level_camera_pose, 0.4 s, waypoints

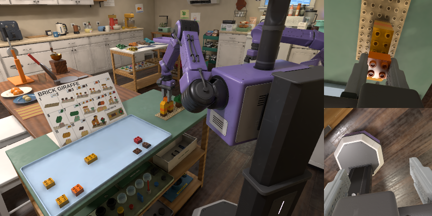R 501 328 1049, 0 100 0, 94 0 33, 94. L 22 503 1095, 0 100 0, 76 0 -65, 31. Base. Camera 618, -1 46 89, 100 2 0
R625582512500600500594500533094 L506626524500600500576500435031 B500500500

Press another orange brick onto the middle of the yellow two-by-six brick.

L505629523500600500576500435021
